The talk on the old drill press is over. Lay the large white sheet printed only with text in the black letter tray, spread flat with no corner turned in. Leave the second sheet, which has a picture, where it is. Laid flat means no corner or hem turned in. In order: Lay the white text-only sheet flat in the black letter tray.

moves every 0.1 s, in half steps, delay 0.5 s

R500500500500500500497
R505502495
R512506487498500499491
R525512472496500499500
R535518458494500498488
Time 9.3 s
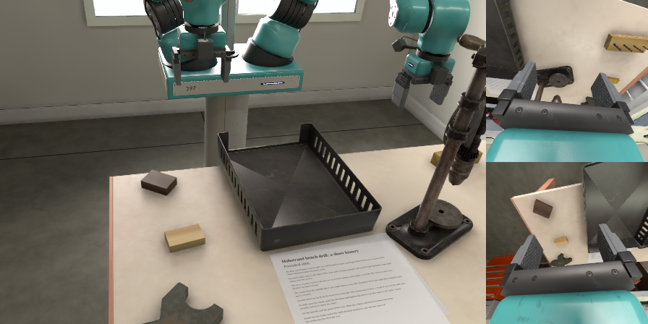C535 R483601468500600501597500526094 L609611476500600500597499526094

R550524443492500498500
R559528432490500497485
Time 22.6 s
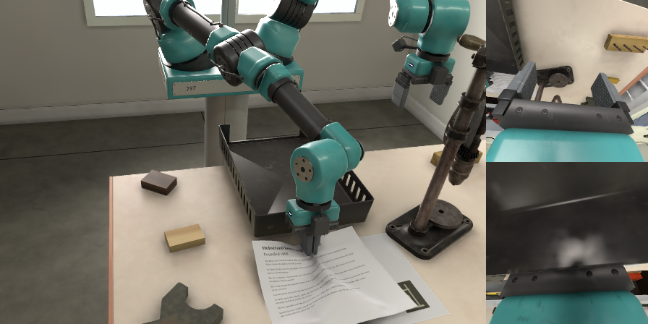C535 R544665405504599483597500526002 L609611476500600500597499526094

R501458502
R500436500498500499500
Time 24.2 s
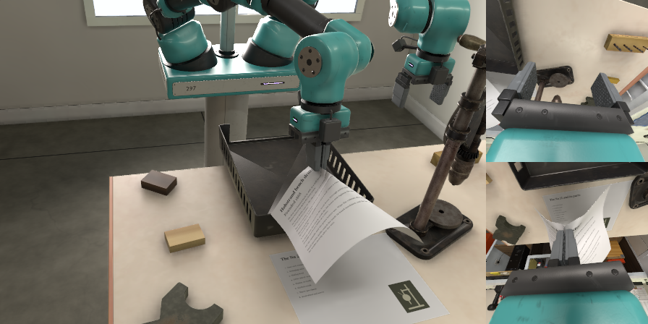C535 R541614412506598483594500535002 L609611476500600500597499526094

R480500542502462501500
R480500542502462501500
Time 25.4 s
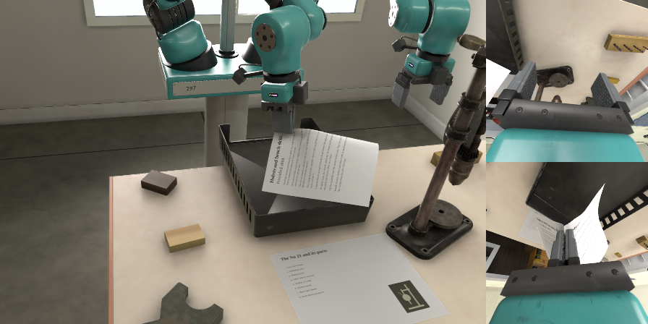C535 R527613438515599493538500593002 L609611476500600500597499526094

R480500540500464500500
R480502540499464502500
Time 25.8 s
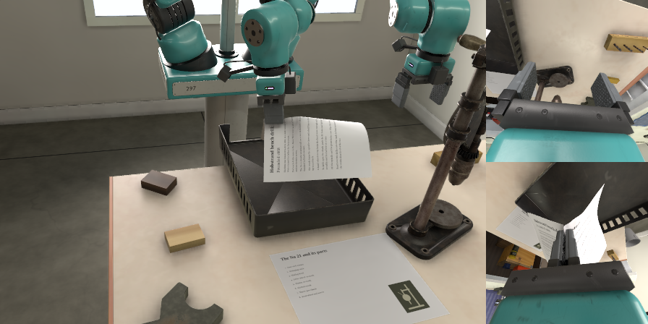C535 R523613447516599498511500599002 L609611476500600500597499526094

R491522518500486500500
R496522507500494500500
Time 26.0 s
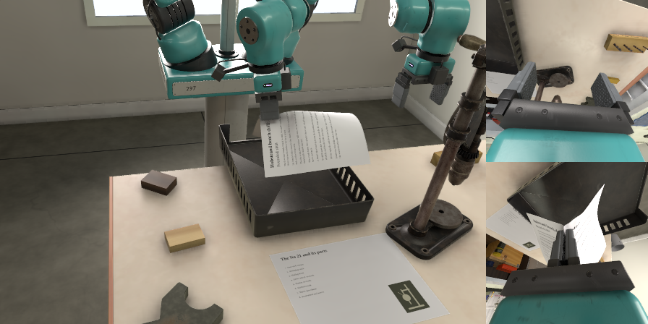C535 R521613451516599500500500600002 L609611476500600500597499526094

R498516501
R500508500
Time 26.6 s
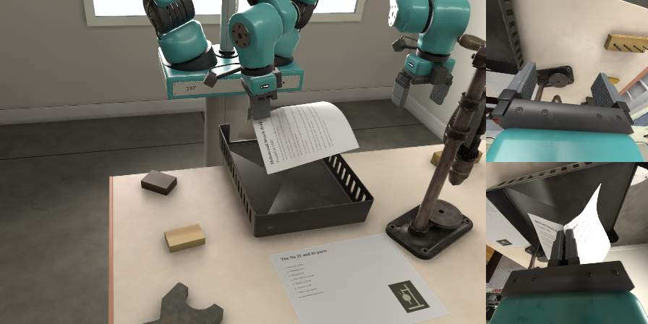C535 R517618459515599504474500597002 L609611476500600500597499526094

hold
hold
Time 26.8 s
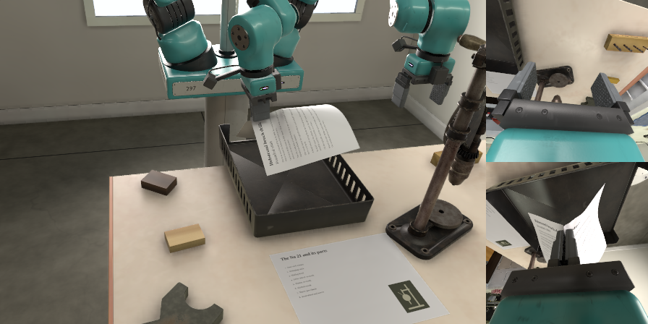C535 R517618459515599504474500597002 L609611476500600500597499526094

hold
hold
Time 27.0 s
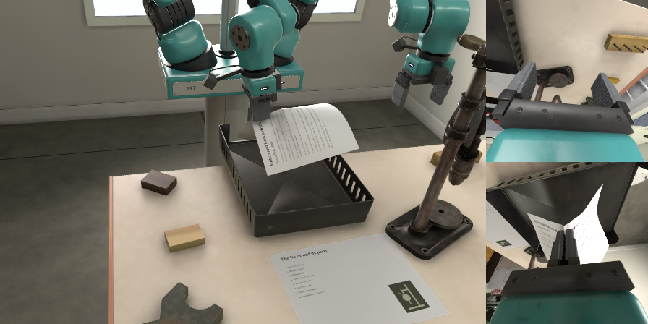C535 R517618459515599504474500597002 L609611476500600500597499526094

hold
hold
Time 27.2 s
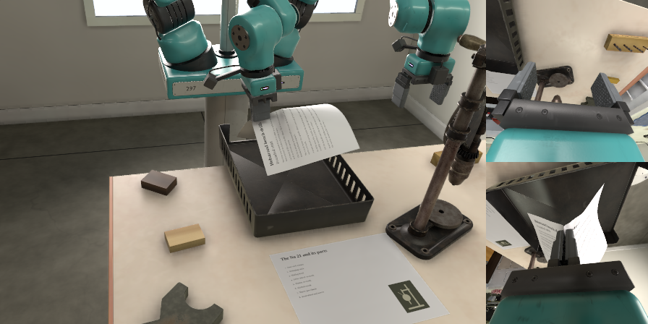C535 R517618459515599504474500597002 L609611476500600500597499526094

hold
R498512499
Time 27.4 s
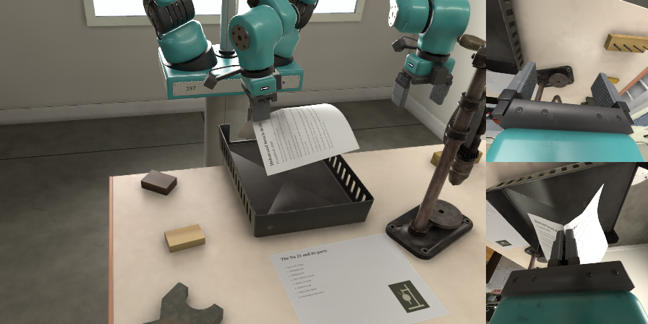C535 R517618459515599504474500597002 L609611476500600500597499526094

R498526499
R498542499499500502500
R500554500
R500562500499500502500
R498564499
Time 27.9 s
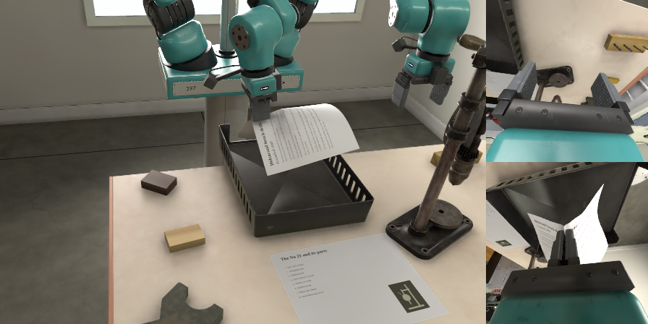C535 R517618459515599504474500597002 L609611476500600500597499526094

R498564499
R500562500
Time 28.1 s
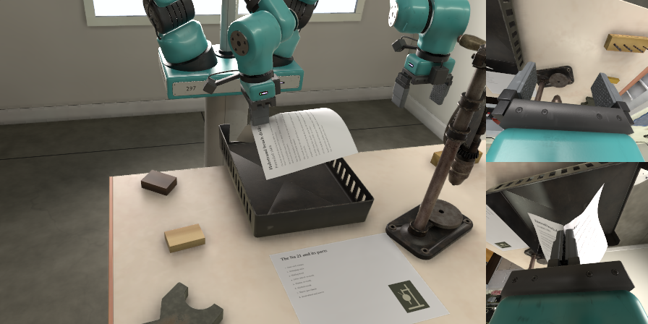C535 R517622459515599504474500597002 L609611476500600500597499526094

R500560500
R500560500
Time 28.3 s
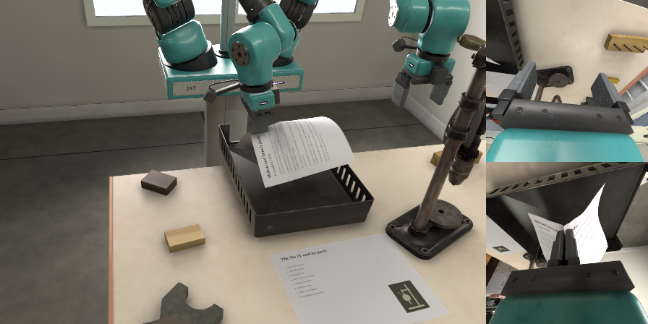C535 R517628459514599504474500597002 L609611476500600500597499526094

R500558500
R500554500
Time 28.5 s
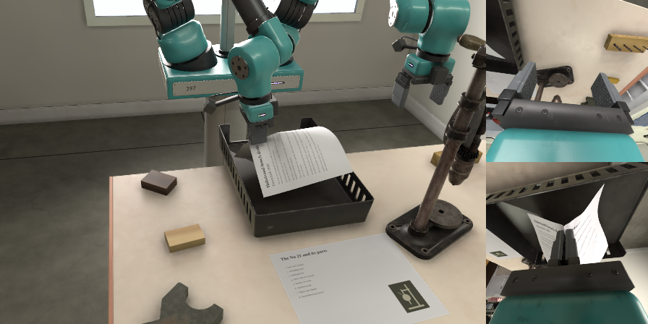C535 R517634459514599504474500597002 L609611476500600500597499526094

R500548500
R500546500
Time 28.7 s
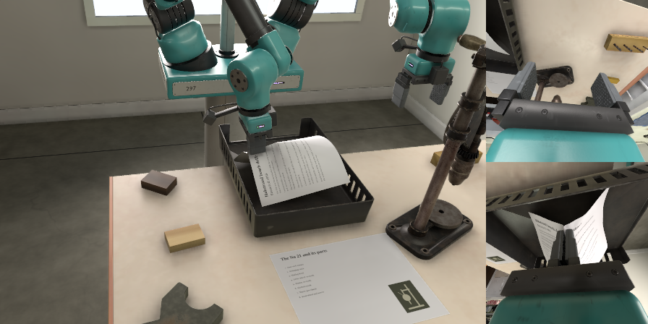C535 R516642459514599504474500597002 L609611476500600500597499526094

R500540500
R500536500
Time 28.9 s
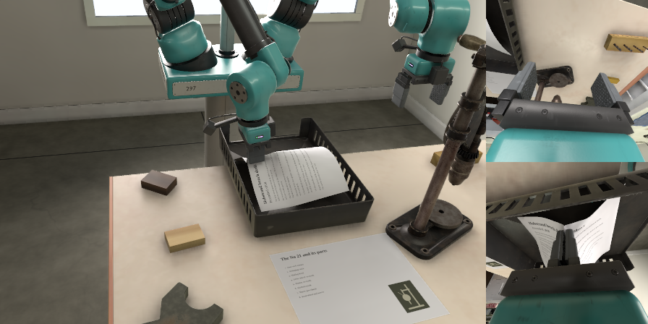C535 R516647459514599504475500597002 L609611476500600500597499526094

R500526500
R500518500
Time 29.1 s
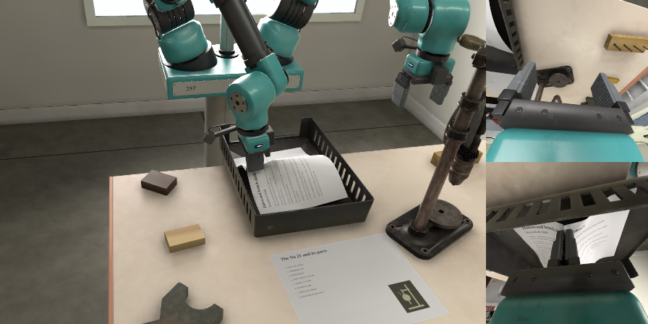C535 R516653459514599504474500597002 L609611476500600500597499526094

R500508500
hold
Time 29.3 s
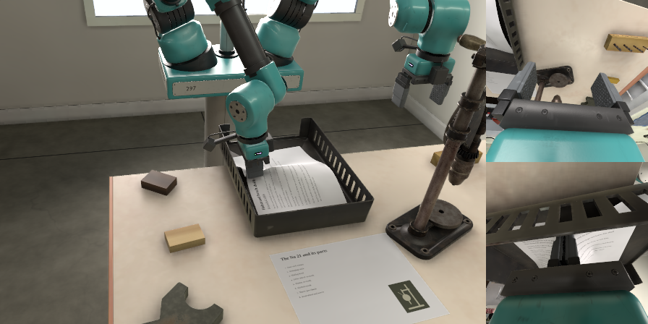C535 R516659459514599504475500597002 L609611476500600500597499526094

hold
R500500500
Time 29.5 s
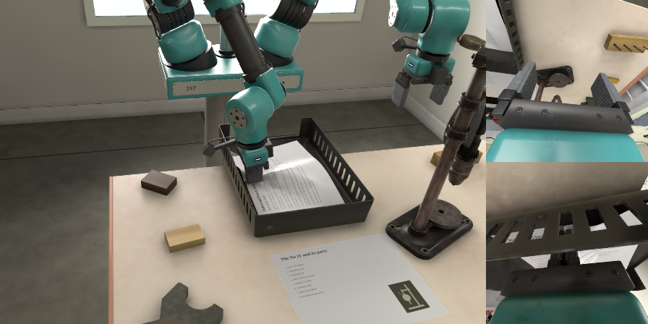C535 R516663459514599504474500597002 L609611476500600500597499526094

hold
hold
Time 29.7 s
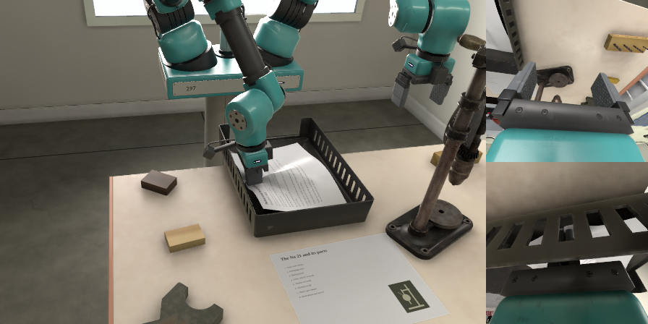C535 R516664459514599504474500597002 L609611476500600500597499526094

hold
hold
R500502500500500500540
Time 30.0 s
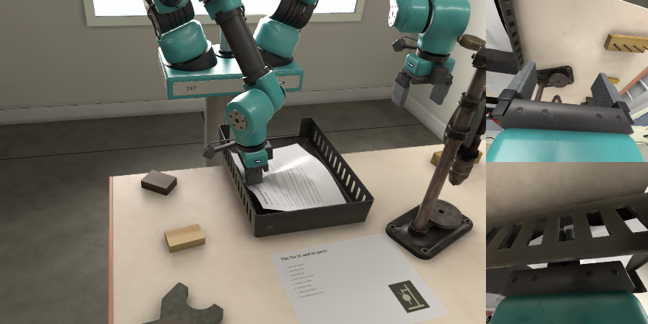C535 R516664459514599504474500597002 L609611476500600500597499526094

R500506500500500500540
R500506500499500502540
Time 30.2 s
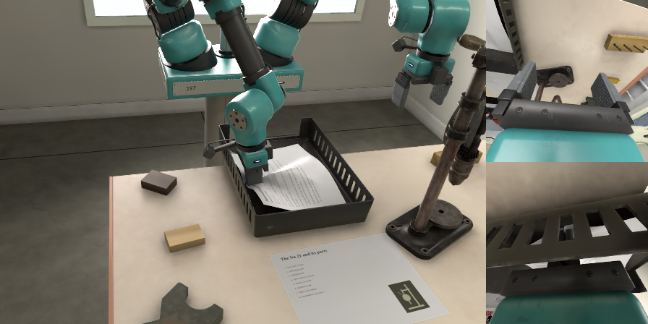C535 R516664459514599504474500597002 L609611476500600500597499526094

R499508502
R499508502500500500500
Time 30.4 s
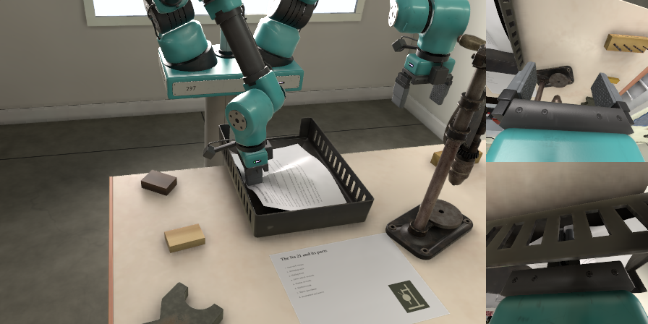C535 R516664459514599504474500597002 L609611476500600500597499526094

hold
hold
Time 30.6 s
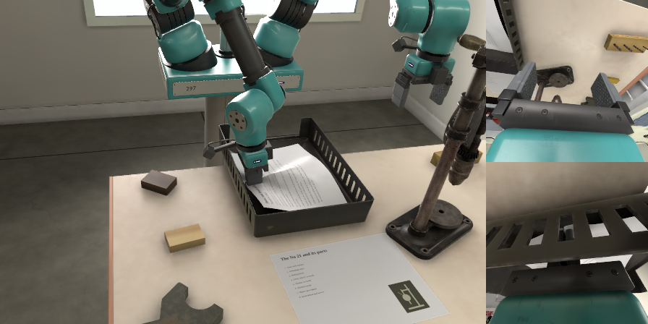C535 R516664459514599504474500597002 L609611476500600500597499526094

hold
hold
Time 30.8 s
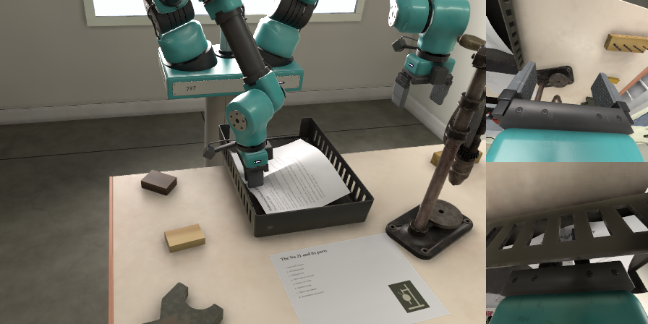C535 R516664459514599504475500597020 L609611476500600500597499526094

hold
hold
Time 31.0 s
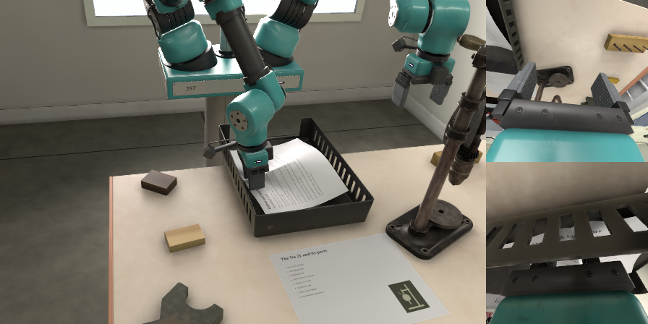C535 R516664459513599503475500597042 L609611476500600500597499526094

hold
R499494502
R499476502501500498540
R500446500499500498540
R500422500498500499540
R492404498499500504536
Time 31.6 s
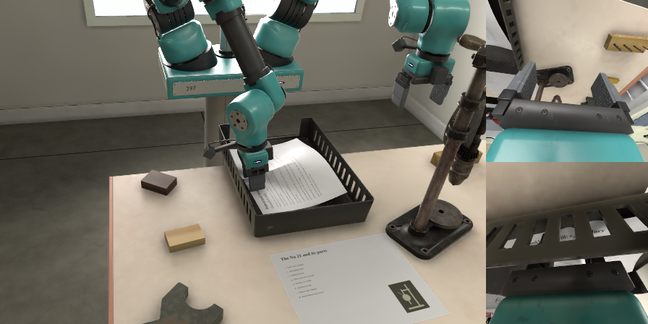C535 R516664459513599504475500597046 L609611476500600500597499526094

R484400498500500508500
R473406494497500512500
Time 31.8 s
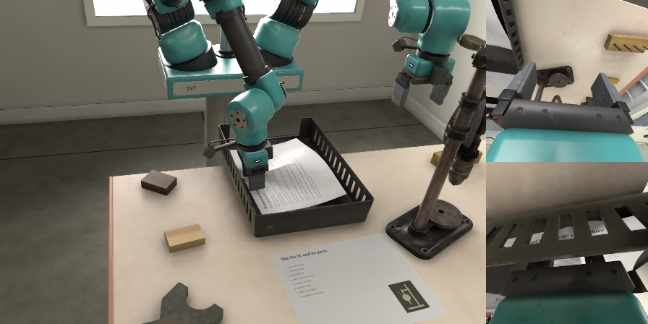C535 R516663459513599504475500597046 L609611476500600500597499526094

R461422491495500517500
R465446490496502515500
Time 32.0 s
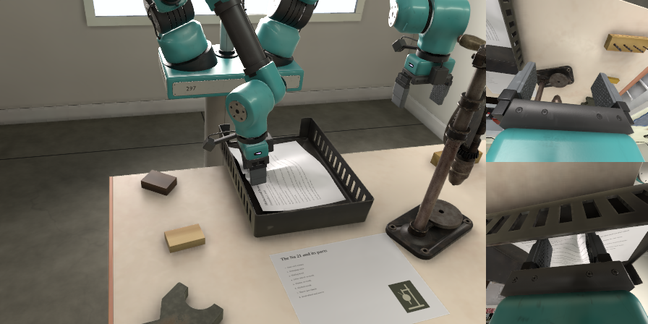C535 R516658459514599504475500597058 L609611476500600501597499526094

R479468494497500510500
R488484497500500506500
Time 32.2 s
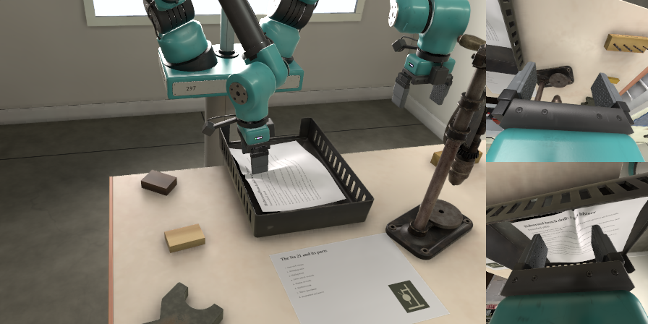C535 R515645459512599503475500597080 L609611476500600500597499526094

hold
R500500500500500500500
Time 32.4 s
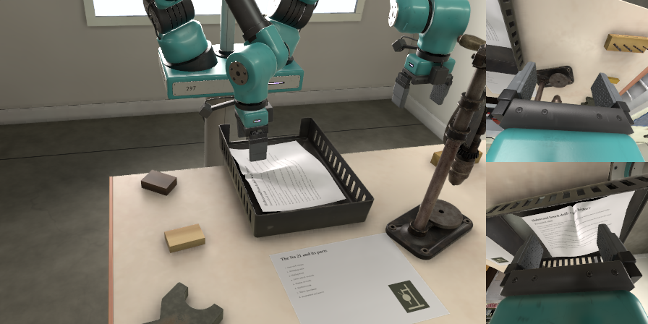C535 R512635458507600501475501597094 L609611476500600500597499526094

hold
hold
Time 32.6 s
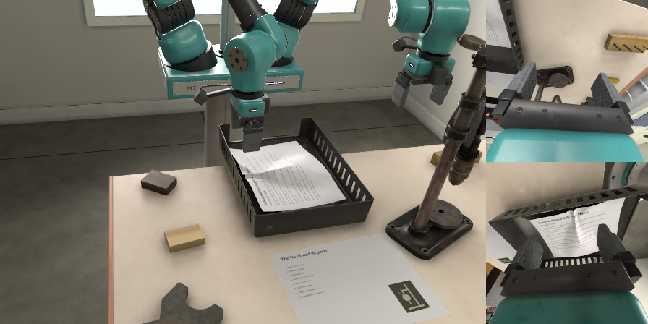C535 R508630457502600500475501597094 L609611476500600500597499526094

hold
hold
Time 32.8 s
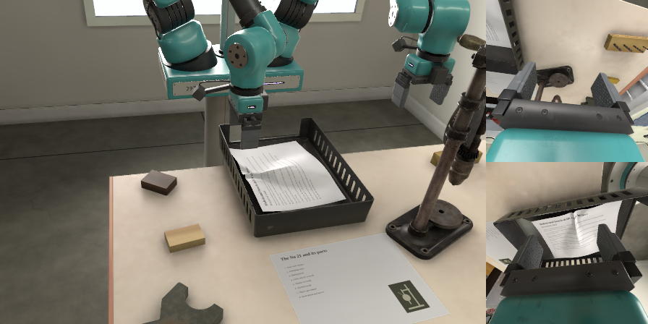C535 R507629457500600500475500597094 L609611476500600500597499526094

hold
hold
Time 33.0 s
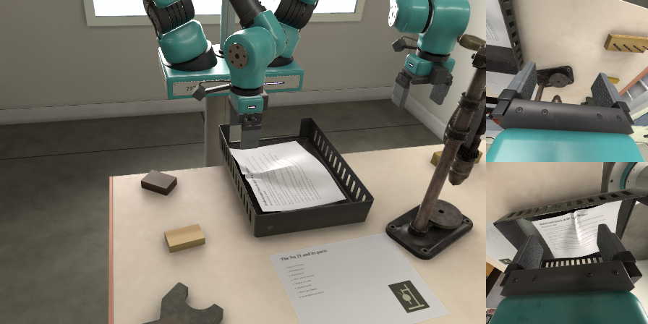C535 R507629457500600500475500597094 L609611476500600500597499526094

hold
hold
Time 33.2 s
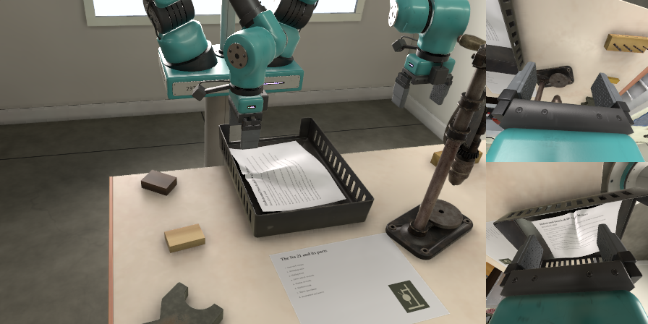C535 R507629457500600500475500597094 L609611476500600500597499526094

hold
hold
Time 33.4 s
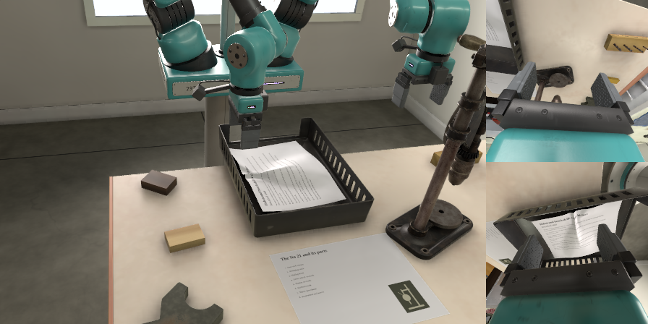C535 R507629457500600500475500597094 L609611476500600500597499526094

hold
hold
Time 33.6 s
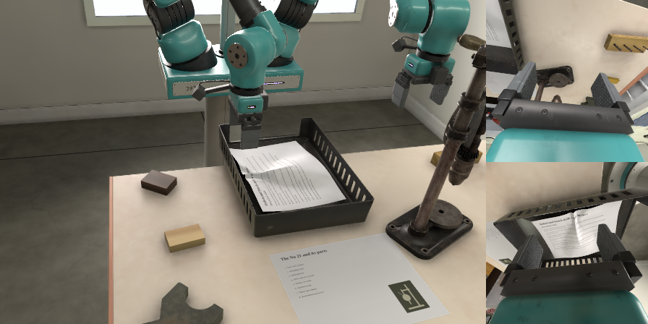C535 R507629457500600500475500597094 L609611476500600500597499526094

done
